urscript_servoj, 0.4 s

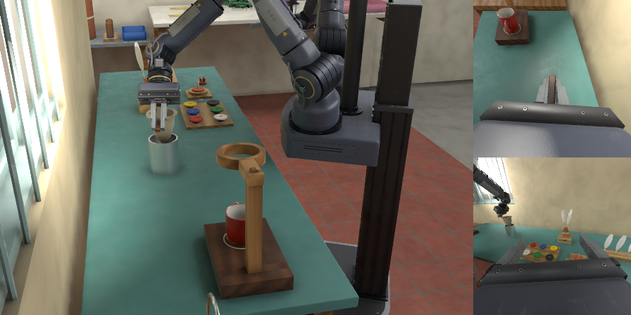R joints 74 17 6 112 63 92 29, 343 -392 278, 72 69 -7, 69 -72 6, 110. L joints -27 46 -48 94 -39 60 -60, 455 412 181, -20 69 -70, 96 28 0, 13. Torso joints 532. Base. Camera -75 1636 714, 22 -87 -43, -97 -25 0
servoj([1.2928, 0.2942, 0.0978, 1.9552, 1.1015, 1.6134, 0.5106]) # right
rq_move(0) # right
servoj([-0.4755, 0.8043, -0.8394, 1.6385, -0.6755, 1.0494, -1.0486]) # left
rq_move(225) # left
set_torso([0.532])
set_base([0.000, 0.000, 0.0000])

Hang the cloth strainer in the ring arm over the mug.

servoj([1.2921, 0.2934, 0.0980, 1.9548, 1.1021, 1.6127, 0.5120]) # right
servoj([-0.5115, 0.7496, -0.8601, 1.6153, -0.6778, 1.1185, -1.0974]) # left
rq_move(255) # left
set_base([0.000, 0.000, -0.0001])
